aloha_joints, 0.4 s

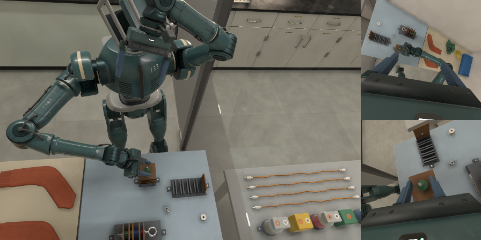R joints 87 47 -103 115 -88 38 -9, 425 -43 161, 12 63 -76, 96 -27 -7, 44. L joints 138 9 -64 74 -70 103 78, 342 -48 654, 43 -35 -83, -13 -93 33, 110. Torso joints 477. Base. Camera 805 -149 1153, -49 27 -83, 32 94 12
[2.409, 0.157, -1.117, 1.284, -1.219, 1.792, 1.360, 1.00, 1.525, 0.814, -1.796, 2.000, -1.529, 0.661, -0.166, 0.40, 0.477, 0.000, 0.000, 0.000]

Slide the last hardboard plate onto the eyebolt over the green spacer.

[2.409, 0.158, -1.117, 1.285, -1.219, 1.792, 1.360, 1.00, 1.553, 0.652, -1.765, 1.897, -1.526, 0.685, 0.619, 0.40, 0.477, 0.000, 0.000, 0.000]
